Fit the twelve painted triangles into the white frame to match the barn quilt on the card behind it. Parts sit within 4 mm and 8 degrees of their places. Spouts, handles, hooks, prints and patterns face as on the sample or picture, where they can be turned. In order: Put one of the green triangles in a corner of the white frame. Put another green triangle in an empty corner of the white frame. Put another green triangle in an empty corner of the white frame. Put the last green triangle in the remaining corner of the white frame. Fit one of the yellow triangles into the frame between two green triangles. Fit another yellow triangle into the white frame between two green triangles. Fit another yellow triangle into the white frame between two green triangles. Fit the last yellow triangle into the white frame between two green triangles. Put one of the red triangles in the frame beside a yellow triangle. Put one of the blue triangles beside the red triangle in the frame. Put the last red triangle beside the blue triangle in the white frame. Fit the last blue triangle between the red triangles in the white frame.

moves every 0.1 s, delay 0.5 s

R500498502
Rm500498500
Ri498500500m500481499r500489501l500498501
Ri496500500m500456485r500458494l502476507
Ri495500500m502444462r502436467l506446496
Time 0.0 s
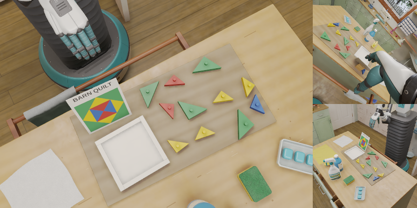C575 R450671342499600499561500420096t515488623i521606624m504606625r487607622l472604602e399687390

Rm502458456r503448447l507438468
Ri498500500m502481468r502475456l504461454
Rl502488462
Rm500499493l500500484
Rt500501500i499499500m500500495r500501495l501501494
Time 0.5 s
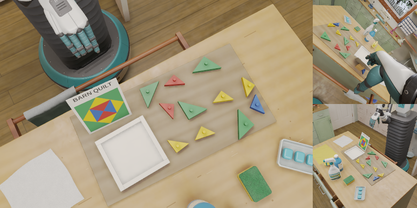C575 R450671342499600500561500420081t515488623i517606624m504562610r488564614l474578609e399687390

R501497501t500511501i499489501
R501496501499500500500t500514501
Rt500515501i500485501
R501498502t500513500i500487500
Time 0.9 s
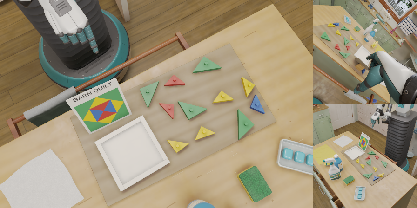C575 R450671342499600499561500420072t515488623i516605624m506543578r490539571l479539562e399687390

Rt499513500i500487500
Rt500513500i500488500
Rt500512500i500489500
Rt501504500i501495500r500500499
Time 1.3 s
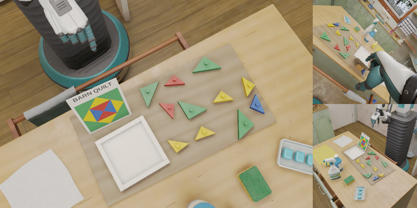C575 R450671341500600499561499420052t515501624i515593625m506544574r490540567l479539559e399687390

Rt501515497i502484497m500500497r500500497l500500498
R500498503t500502500i500498500m500500501r500500499l500499500
Rt500501500i500498500m500500501l500500501
Ri499505501r500500501
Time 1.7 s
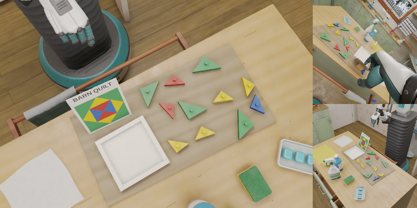C575 R450671341499600499561499420029t515516624i515577625m506543574r490540567l479539559e399687390

R501498502
hold
hold
hold
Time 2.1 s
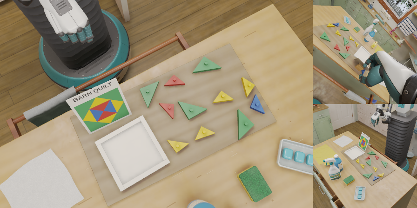C575 R450671342499600499561499420019t515523624i516570625m506543574r490540565l479539559e399687390

B504503501
B510507501
B518513502
B525518503
B532523505
B538527506
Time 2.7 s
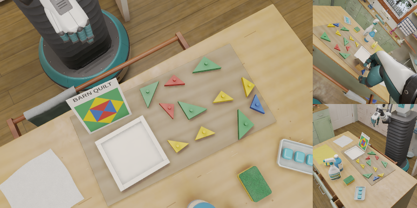C575 R450670342499600499561499420021t515521624i515572625m506543574r490540566l479539560e400686390

B542530506
B545533506
B548535506
B549535507
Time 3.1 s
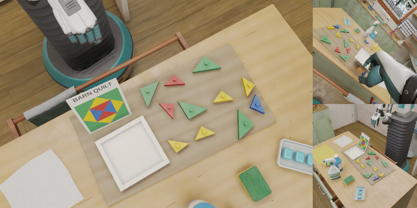C575 R460670340500600499561499421021t515521624i515572625m506543574r490540566l479539560e412686388

B549535507
B547534507
B545532506
B540529506
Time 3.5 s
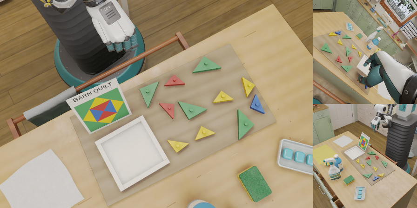C575 R483670334500600499563499422021t515521624i515572625m506543574r490540566l479539560e435686381

B536526505
B530522504
B523516503
B516511502
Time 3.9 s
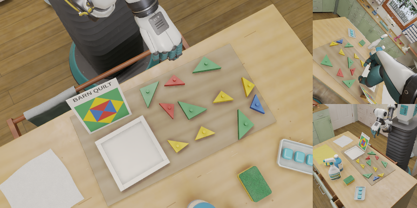C575 R509671329499600499564500423021t515521624i515572625m506543574r490540566l479539560e459686375

B509506501
B503506501
B503515502
B506529504
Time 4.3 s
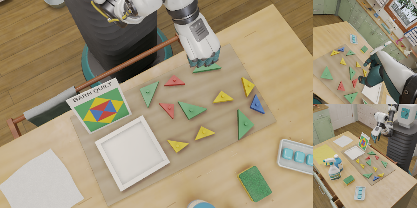C575 R528671326499600499565500424021t515521624i515572625m506543574r490540566l479539560e475687371

B509543505
B511553506
B513560507
B514563508
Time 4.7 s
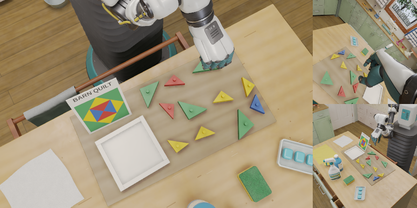C575 R532670325500600499565499424021t515521624i515572625m506543574r490540566l479539560e480687372

B513559507
B511552506
B508541505
B505527504
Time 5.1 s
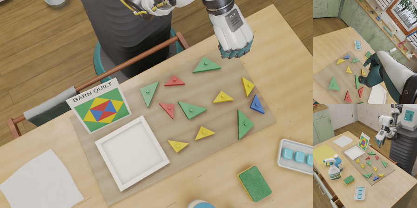C575 R550670336500600499567499425021t515521624i515572625m506543574r490540566l479539560e500686384

B503512502
hold
hold
hold
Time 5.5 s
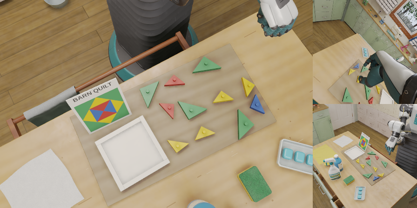C575 R574670349499600498568499427021t515521624i515572625m506543574r490540566l479539560e520686393

hold
hold
hold
hold
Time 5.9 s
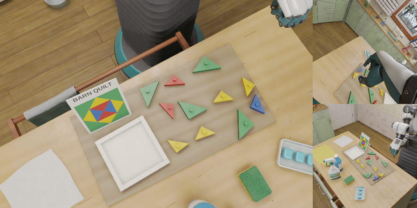C575 R578670352499600499568499427021t515521624i515572625m506543574r490540566l479539560e522687394

hold
hold
hold
hold
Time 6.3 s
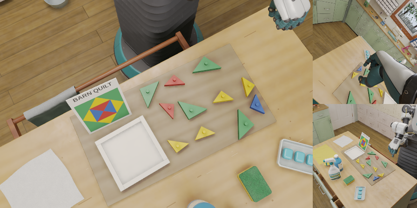C575 R578670352500600499568499427021t515521624i515572625m506543574r490540566l479539560e523686395

R501499502
R501499499498500501500
R500501494496499501500
R500502490495499502500
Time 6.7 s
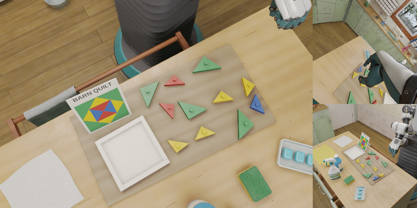C575 R578670352500600499568499427021t515521624i515572625m506543574r490540566l479539560e523686395

R499504485493499503500
R499504481490499504500
R498505477488498506500
R498506474486498507500
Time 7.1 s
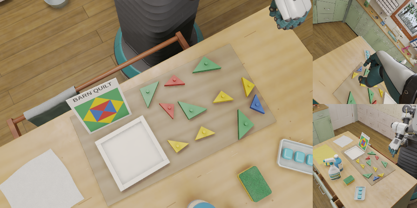C575 R578671351499600497568499427021t515521624i515572625m506543574r490540566l479539560e523687395

R496507470484498509500
R494508466482497511500
R492507463481496513500
R491506461479496515500
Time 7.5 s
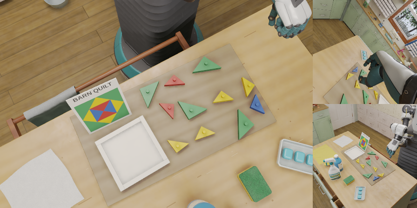C575 R577673343495599487570494429021t515521624i515572625m506543574r490540566l479539560e521688394

R489504460477495517500
R488503459476495520500
R487501459475494523500
R486499460474494526500
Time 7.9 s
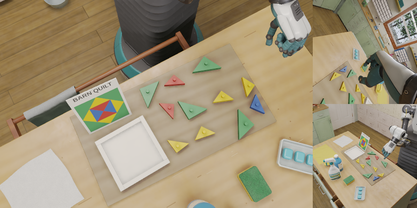C575 R575676330483592466574489433021t515521624i515572625m506543574r490540566l479539560e518689393

R486497461473493529500
R487495463472493531500
R489493466471492534500
R492490471471492536500
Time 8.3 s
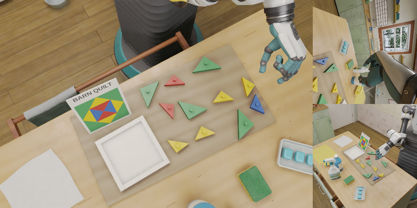C575 R570677312465571439581489442021t515521624i515572625m506543574r490540566l479539560e514692392

R495487475470493538500
R500485480469493539500
R505483486468493541500
R510484493468493542500
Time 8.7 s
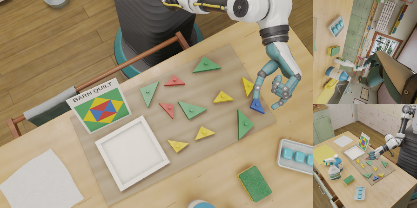C575 R564675295452527416587504451021t515521624i515572625m506543574r490540566l479539560e509694390

R514486499467494542500
R519489505467493543500
R524495510466493543500
R526502514466492543500
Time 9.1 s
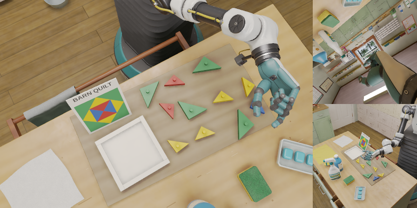C575 R563668285462468413583530453021t515521624i515572625m506543574r490540566l479539560e504697388

R528509518466492543500
R526513519465492544500
R524518520465493544500
R519521518465493543500
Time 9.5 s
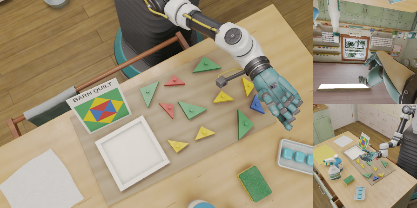C575 R571661285503422437564550441021t515521624i515572625m506543574r490540566l479539560e499698387

R514525515467493540500
R509528511469493539500
R504530507472494537500
R499533505474494536500
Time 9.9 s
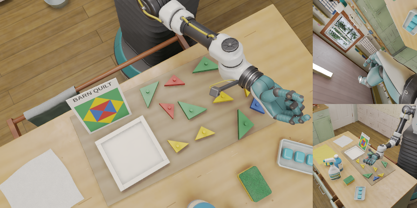C575 R583666293557420480540548422021t515521624i515572625m506543574r490540566l479539560e495698385

R493534502476494534500
R488534500479494532500
R485532497482495530500
R483529496484495528500
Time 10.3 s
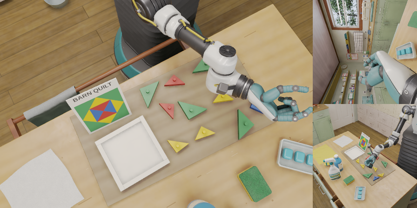C575 R590679299591461515527528408021t515521624i515572625m506543574r490540566l479539560e493697381

R481526495486495526500
R480524495488496524500
R480521495490497521500
R481517495492497518500
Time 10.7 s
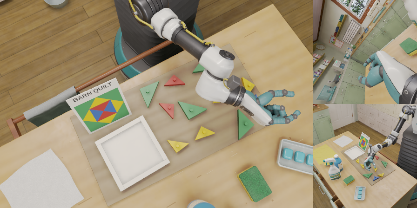C575 R587695300596512527526510404021t515521624i515572625m506543574r490540566l479539560e491697379

R482513496493497516500
R485510497495498513500
R488507498496498510500
R492504499497499507500
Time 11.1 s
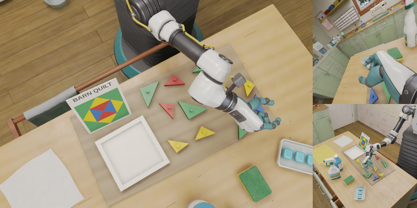C575 R579707297583549527529502404022t515521624i515572625m506543574r490540566l479539560e490696377

R495501500
R498500501499500502500
hold
hold
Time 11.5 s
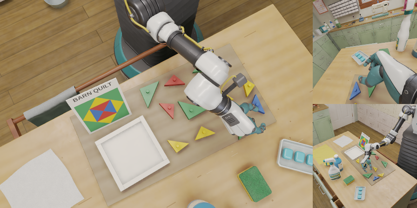C575 R571714295570567524532500405022t515521624i515572625m506543574r490540566l479539560e489695375

hold
R500502502
R500509502
R500521502
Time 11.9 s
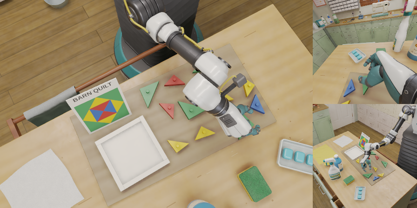C575 R569715294567571523533500406022t515521624i515572625m506543574r490540566l479539560e489695375

R500528501
R500525501501500499500
R500516501
R500506501500500500500
hold
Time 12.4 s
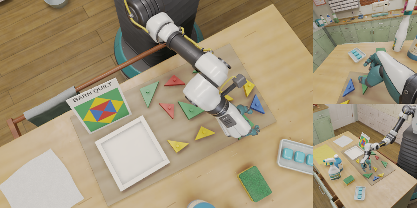C575 R569718294566571523533500406021t515521624i515572625m506543574r490540566l479539560e489695376

hold
hold
hold
hold
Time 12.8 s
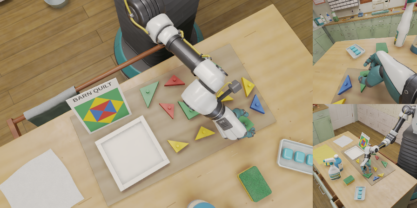C575 R569727294567570524533501406022t515521624i515572625m506543574r490540566l479539560e489696376

R501497501
hold
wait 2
Rt500505500i500497500
R499500502
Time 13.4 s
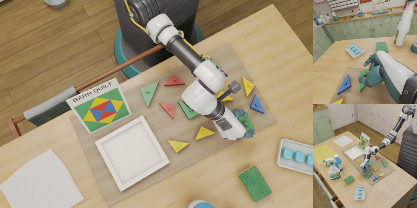C575 R569728294567571524533500406022t515521624i515572625m506543574r490540566l479539560e489696376

R499502502i500497500
R499503502t500501500
R499503501t501510498i501490498m500500498r500501498l500500498
R499503501t500502500i500498500m501500500r500501500l500499500
R499503501t500510498i501490498m500500498r500500498l500500498
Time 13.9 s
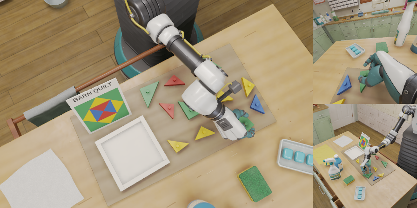C575 R569727294567571524533500406017t515525624i516570625m506543574r490540566l479539560e489696376

R500502502t499499501i499501501m500500501r500500501l501500501
R500502502t499495501i499503501
R500502502
R500503501
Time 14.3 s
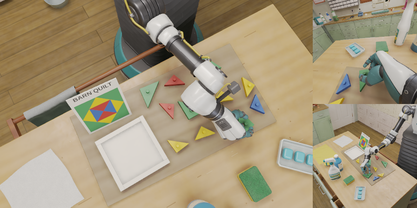C575 R569730294567571524533500406008t516531623i516564624m506543573r490541565l478539559e489696376

R500503501
R501502501
R501502502
R500502502
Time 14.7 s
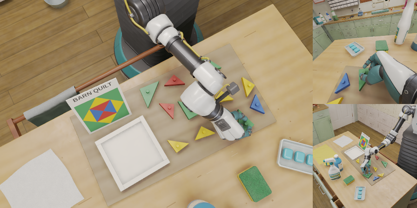C575 R569731294567571524533500406012t515528624i515566625m506543574r490541566l479539560e489696376

R500503502
R500503501
R500498501
hold
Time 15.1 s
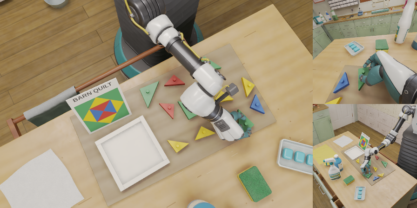C575 R569733294567571524533500406014t515526624i515567625m506543574r490541566l479539560e489696376

hold
hold
R500498502
hold
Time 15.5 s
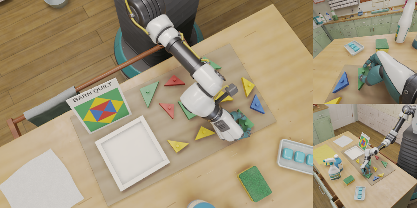C575 R569734294567570524533500406014t516526624i515567625m506543574r490541566l479539560e489696376

Rt500505500i500495500
R501498501
R501497500t500505500i500495500
Rt499504500i500495500
R500497500t499504500i500495500
Rt500504500i501494500
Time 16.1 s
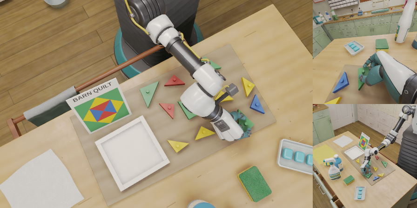C575 R569733294567571524533500406014t515526624i515567625m506543574r490541566l479539560e489696376

Rt500505500i501494500
Rt500501500i500497500
Rt500505498i500495498m500500499l500500499
Rt501509497i502491496m500500497r500500497l500500497
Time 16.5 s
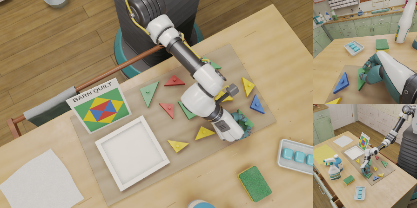C575 R569733294567571524533500406005t515532624i515561626m506543574r490541566l479539560e489695376

hold
Rt501510497i502491497m500500497r500500497
Rt501508498i501493498m500500497r500500497l501501498
Rt501505499i500496499m500500497l501501498
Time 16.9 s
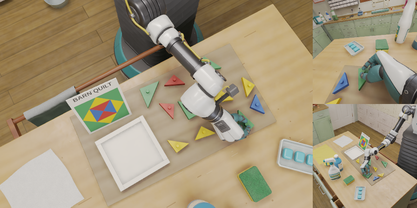C575 R569733294567571524533500406002t515534625i516557626m506543574r490541566l479539560e489695376

R500496502m500500497r500500497l500500498
R500491502r500501498l500500498
R499484501500501500500r500501499l500500499
R497476500500502500500
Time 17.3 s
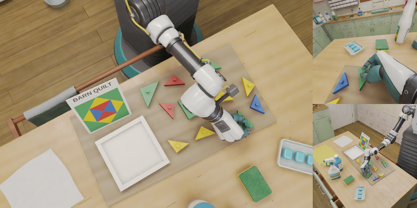C575 R569733294567571524533500406000t515535624i517556625m506543571r490540563l479539557e489695376

R490471498500505500500
R480471495499510500500
R468476491499517500500
R457485487500523500500
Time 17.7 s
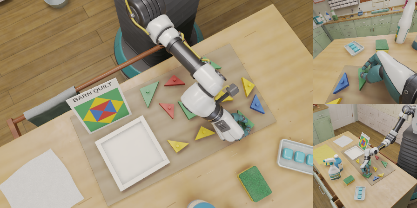C575 R569732294567571524533500406000t515535624i516557626m506544568r490541560l479540554e489696376

R450491484500527499500
R446496483500530499500t501507498i501493498
R445498483500531499500i501492498m500501499r500501499
R446499483500530500500t501508497i501491497m500501498l500501499
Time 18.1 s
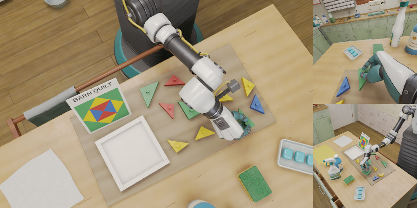C575 R564722292569571517524500403000t515535624i516557626m506544567r490541560l479540554e484698378

R446499482500530500500t501509497i501491497m500501497r500501498l500501498
R447499482500531500500r499501498
R447499481500531500500m500500498r499501498l500501498
R447499481500531500500m500500498
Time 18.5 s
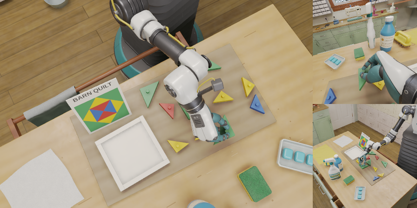C575 R544719284571570491487500401000t515535624i516557626m506544567r490541560l479540554e473702383

R446500481500531500500
R447500481500531500500
R447499480500531501500
R448499480501531501500
